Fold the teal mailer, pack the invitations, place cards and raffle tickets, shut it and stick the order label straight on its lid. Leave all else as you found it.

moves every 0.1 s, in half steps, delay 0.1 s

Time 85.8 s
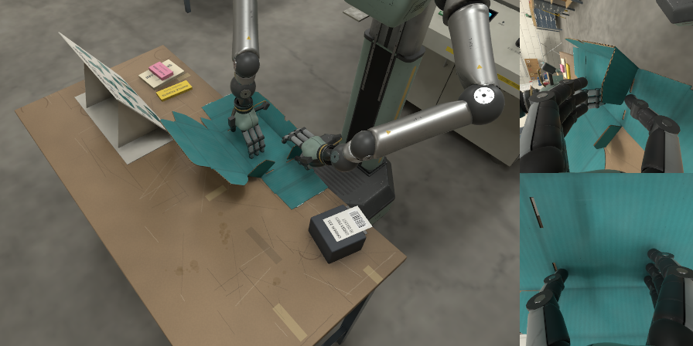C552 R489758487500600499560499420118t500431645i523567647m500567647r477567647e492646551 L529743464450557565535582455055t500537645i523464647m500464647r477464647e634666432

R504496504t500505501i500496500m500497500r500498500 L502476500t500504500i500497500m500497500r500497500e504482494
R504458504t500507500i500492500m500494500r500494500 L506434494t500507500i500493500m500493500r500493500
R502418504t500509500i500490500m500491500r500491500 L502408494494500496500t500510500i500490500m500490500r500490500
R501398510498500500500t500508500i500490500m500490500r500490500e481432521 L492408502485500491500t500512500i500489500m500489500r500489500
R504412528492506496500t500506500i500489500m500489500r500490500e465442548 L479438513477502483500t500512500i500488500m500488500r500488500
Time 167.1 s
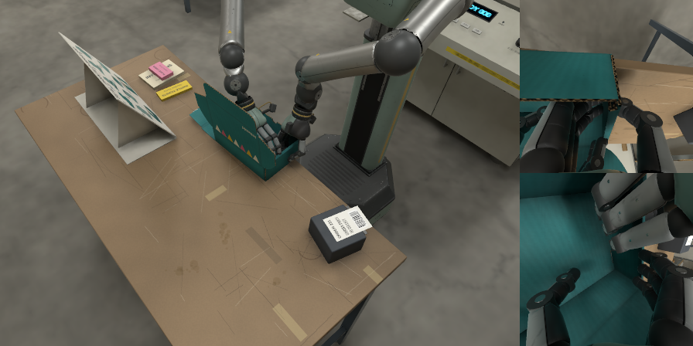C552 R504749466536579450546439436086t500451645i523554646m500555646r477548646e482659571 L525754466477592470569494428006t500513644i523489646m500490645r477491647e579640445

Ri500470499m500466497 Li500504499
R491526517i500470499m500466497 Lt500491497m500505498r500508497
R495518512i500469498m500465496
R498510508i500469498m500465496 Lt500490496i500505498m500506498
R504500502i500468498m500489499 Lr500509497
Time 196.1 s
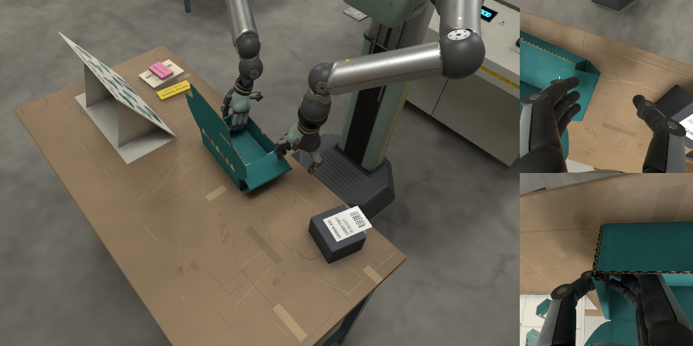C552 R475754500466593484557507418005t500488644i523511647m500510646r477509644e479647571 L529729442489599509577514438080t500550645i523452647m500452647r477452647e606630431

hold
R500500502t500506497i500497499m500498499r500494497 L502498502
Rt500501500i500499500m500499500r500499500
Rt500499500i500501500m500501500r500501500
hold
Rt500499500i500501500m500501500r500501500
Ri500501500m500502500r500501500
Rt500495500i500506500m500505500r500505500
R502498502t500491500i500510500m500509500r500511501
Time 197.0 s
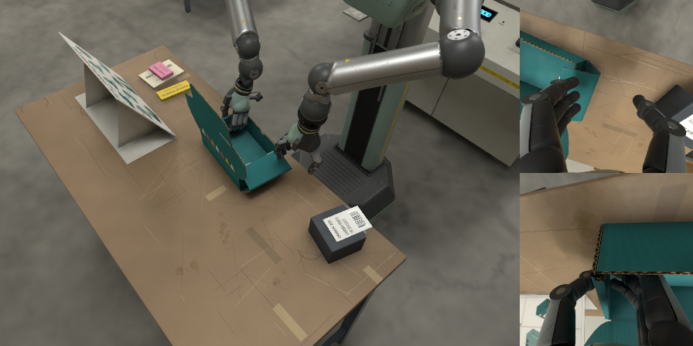C552 R475754500466593484557507418010t500485645i523514647m500513646r477511645e479647571 L529729442489599509577514438080t500550645i523452647m500452647r477452647e606630431

Rt500490500i500511499m500510500r500512501
Ri500507499r500509501
Ri500503500r500504501
hold
Rm500501500
hold
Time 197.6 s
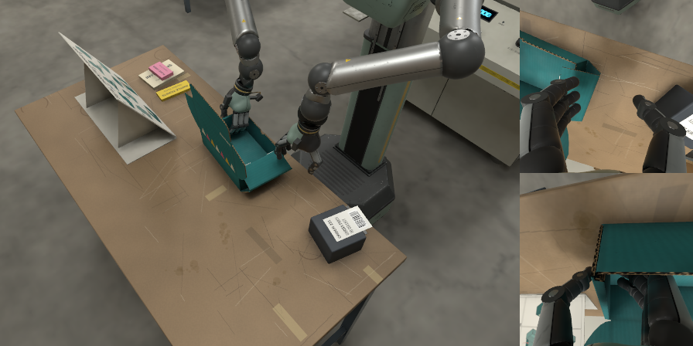C552 R475754500466593484557507418031t500475645i523525647m500524646r477524646e479647571 L529729442489599509577514438080t500550645i523452647m500452647r477452647e606630431

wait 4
R515464509 L488502501500502500500
R525430514e493460508 L474508498500506500500
R519422515500504494500e491450513 L468508498500506500500
R509430513501508486500 L468508498500506500500
R492454506501512478500 L468510498500506500500
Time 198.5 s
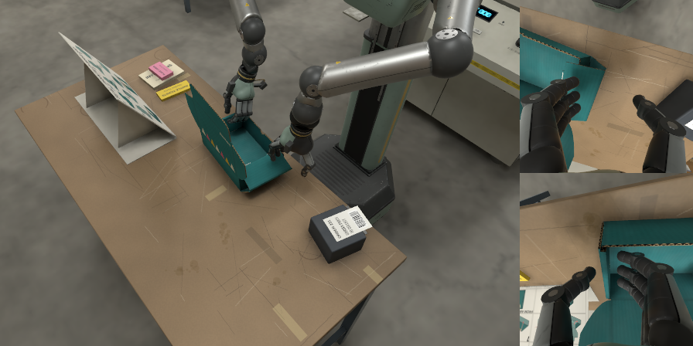C552 R479741503469594484555505417031t500475645i523525647m500524646r477524646e478640574 L523731441489599509575514435080t500550645i523452647m500452647r477452647e601631433

R474478502500516470500 L468510498498506500500
R466488498500516466500 L468510498498506500500
R464490498500516466500 L468508498500506500500
R466492498500518468500 L470508498500506502500
R470492500500516470500 L474508500
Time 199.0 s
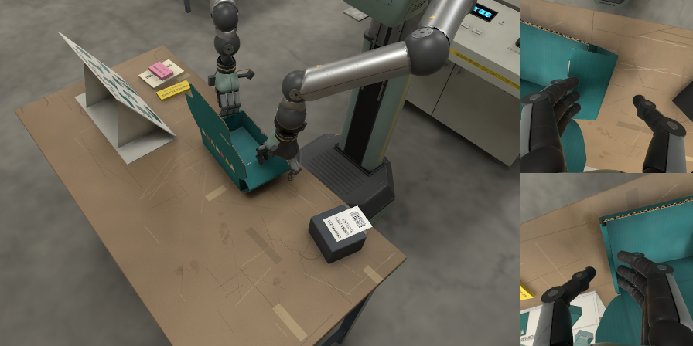C552 R471736502494599487542491410031t500475645i523525647m500524646r477524646e475638580 L514734440490599510571514431080t500550645i523452647m500452647r477452647e591633437

R482494499501510480500 L484506499500502500500
L496500500
hold
hold
hold
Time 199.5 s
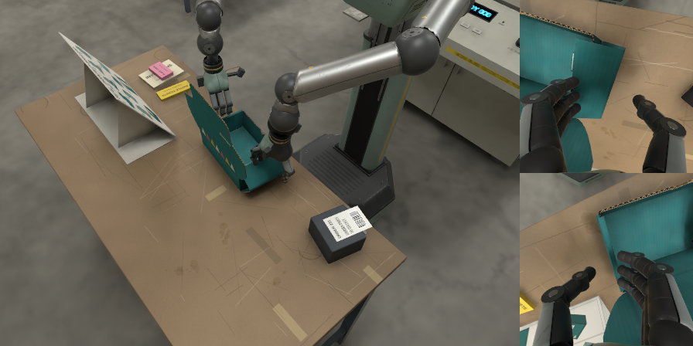C552 R468735502505599488535486407031t500475645i523525647m500524646r477524646e475639580 L511735440490599510570514430080t500550645i523452647m500452647r477452647e587634440

hold
R500498502
L502498500
hold
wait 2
R500510502 L508504498511504509500t500495500i500503500m500504500r500503500
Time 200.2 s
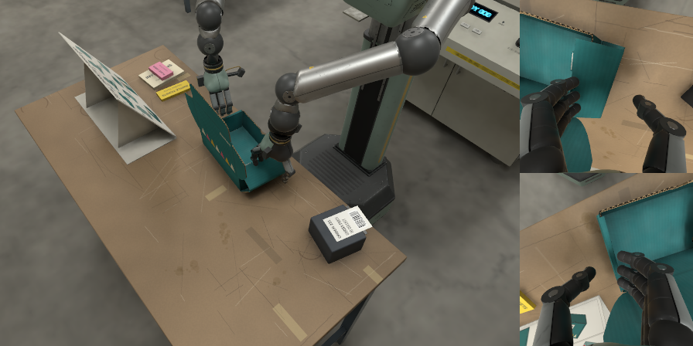C552 R468735502505599488535487407031t500475645i523525647m500524646r477524646e475639580 L511735439490599510570514430080t500550645i523452647m500452647r477452647e587634440

R500522502 L512508493521508519500t500491500i500507500m500507500r500507500
R502526500 L513510491528508524500t500489500i500510500m500510500r500510500
R502522498 L511510491528508524500t500490500i500511500m500511500r500511500
R500516502 L511512491528508524500t500492500i500512500m500512500r500512500
R500510502 L508512496528508524500t500496500i500505500m500505500r500505500
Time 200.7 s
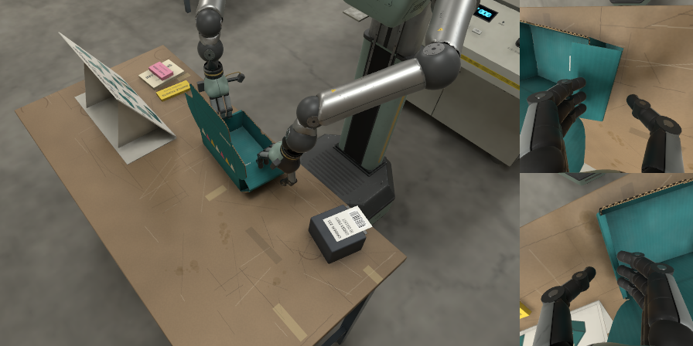C552 R468740502505599488535487407031t500475645i523525647m500524646r477523646e476642579 L513737437474592531560540431058t500539645i523463647m500463647r477463647e598640434

R500512504r500501501 L508512498527508522500t500495500i500505500m500505500r500505500
R498516504 L506514500527508522500t500495500
R498518506r500502502 L504516502527506522500t500498500i500501500m500501500r500502500
R498522506r500503502 L502516502527506522500t500492498i500504499m500504499r500505499
R498524506 L500516506529506522500t500499500i500501500m500501500r500501500
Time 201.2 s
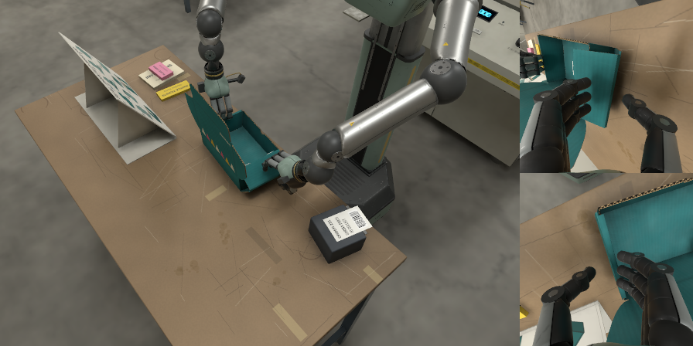C552 R468741501504599486536485408031t500475645i523525647m500524646r477522645e476643579 L515741437459573555544568442047t500534645i523469647m500469647r477469647e605650433

R498526508r500505504 L499520512529506522500t500495499i500503500m500503500r500502500
R498530508 L495522516529506520500t500501500i500499500m500499500r500499500
R498532508r500506505 L493518514527506518500i500499500m500499500r500499500
R497530510506500498500r500508506 L495512510517504511500
hold
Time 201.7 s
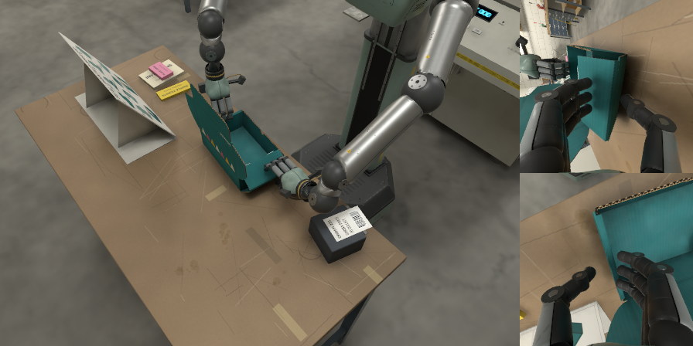C552 R468742501504599484536484408031t500475645i523525647m500524646r477520643e476643579 L514745440452548573526588460043t500531644i523470646m500471646r477471646e599664439

Rr500510507 L498500502500500502500
Rr500510507
Rr500511508 L498498502
Rr500512507 L491490509
Rr500512507 L485482517500500498500
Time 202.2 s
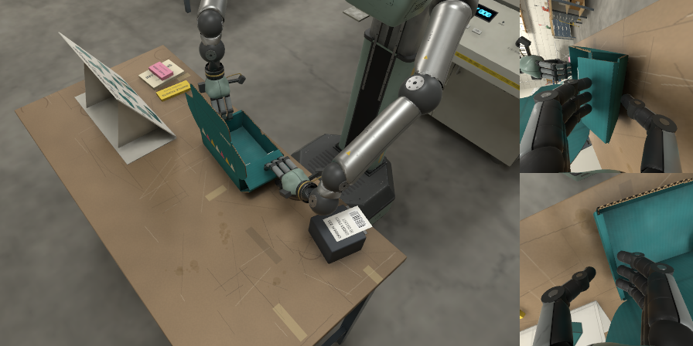C552 R468741501504599484537484408031t500475645i523525647m500524646r477521645e476643580 L514745441451547574525588460043t500531644i523470646m500470646r477470646e598665440

Rr500513507 L481480523496500496500
Rr500514507 L482480527492500495500t500500501
Rr500515507 L482484527487500491500
L480488527483500489500
Rr500516506 L480492527479500485500
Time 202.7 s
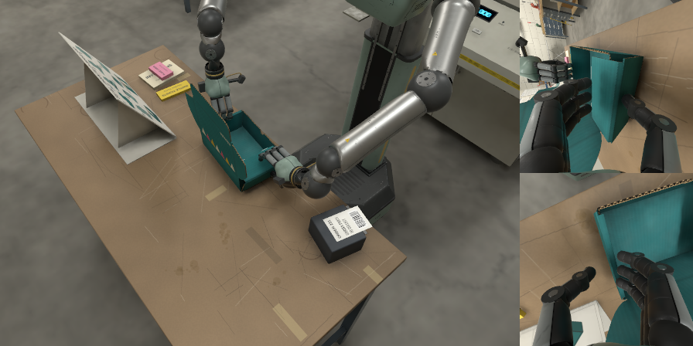C552 R468741501504599484536483408031t500475645i523525647m500524646r477521646e476643580 L510740447454555570530584454045t500533645i523470646m500470646r477470646e601660437

Rr500517506 L483496521475500484500e491462491
L487500517473500482500
Rr500517506 L489504513473500482500t500498500
R498534506r500518506 L491506509473500480500
L493508508471500480500
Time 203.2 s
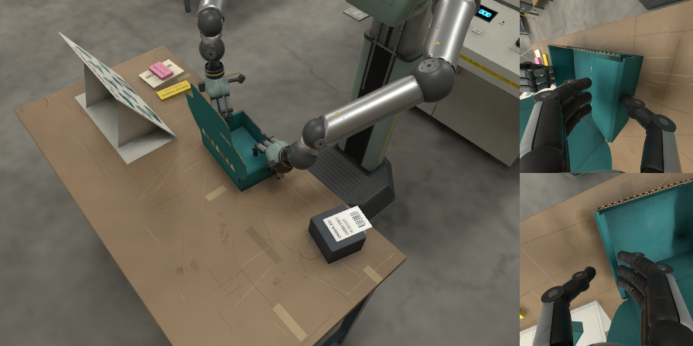C552 R468741501504599484536483408031t500475645i523525647m500524646r477522646e476643580 L507741452464576554542565436044t500532645i523470646m500470646r477470646e599651435

L493508508471502480500
Rr500519505 L492510506471502482500t500498499
L492514506471500482500
Rr500519505 L492516506469500480500
Rr500519505 L492518506471500480500
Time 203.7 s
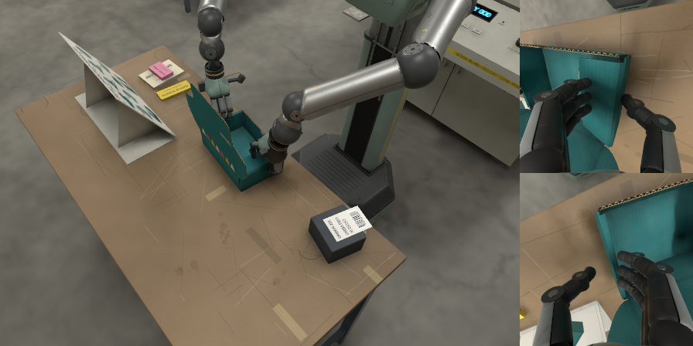C552 R468741502504599484536483408031t500475645i523525647m500524646r477523646e476643581 L506744453480593530551536422043t500531645i523470646m500470646r477470646e589645439

L492520506471500480500
Rr500519506 L494526504471500480500
L494528504471500482500t500501500
L496532504471500482500
L496532502473500482500
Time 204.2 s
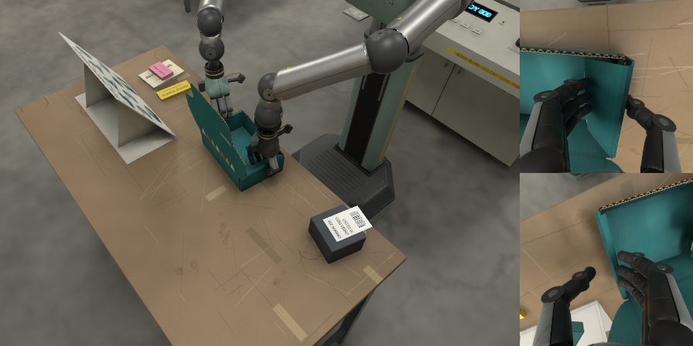C552 R468741502504599483536483408031t500475645i523525647m500524646r477524646e476644581 L505750454498600503554504416043t500531645i523470646m500470646r477470646e574643450

L496520502483500489500
L498508500494500496500
hold
hold
Rr500519505
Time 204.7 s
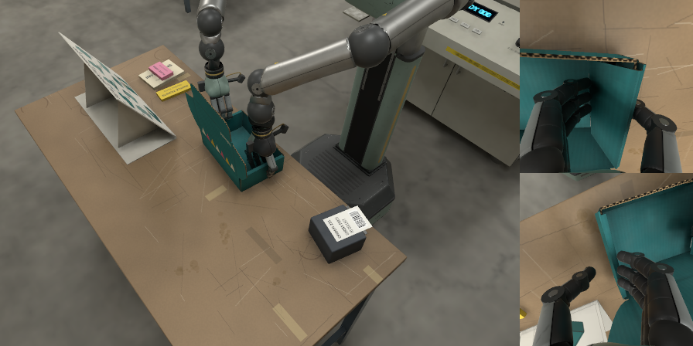C552 R468741502504599483536483408031t500475645i523525647m500524646r477524646e476644581 L505753454504600493554492416044t500532645i523470646m500470646r477470646e566646459

hold
L498502498
L496504496
hold
L498504496
hold
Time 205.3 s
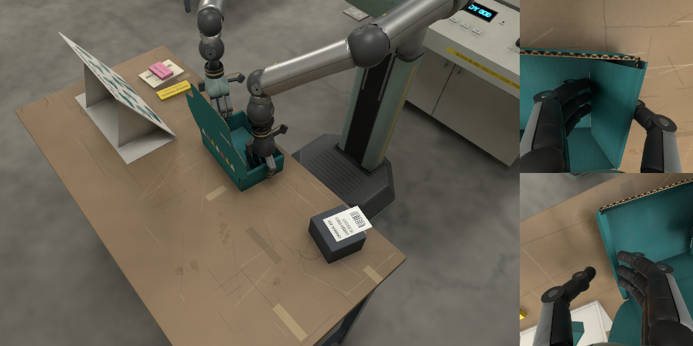C552 R468741502504599483536483408031t500475645i523525647m500524646r477524646e476644581 L505754454504600493554492416044t500532645i523470646m500470646r477470646e566646459

hold
L502502496495500508500t500499500m500501500r500501500e515486481
L506502494487500519500t500496500m500504500r500505500
L508500494486500525500
L506500494487500525500t500496500m500505500r500505500
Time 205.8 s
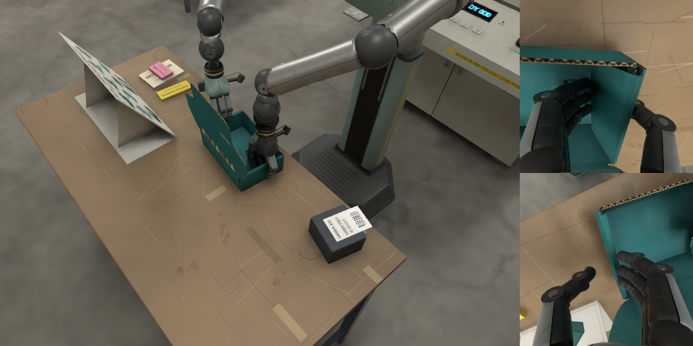C552 R468741502504599483536483408031t500475645i523525647m500524646r477525646e476644581 L505754454495599486555491417041t500530645i523469646m500471646r477473646e569644455

L506500494487500525500t500496500m500499500r500505500
L506502496487500523500t500496500r500505500
L506502496491500515500t500496500r500505500
L504502496496500506500t500496500r500499500
L504502494498500504500t500496500
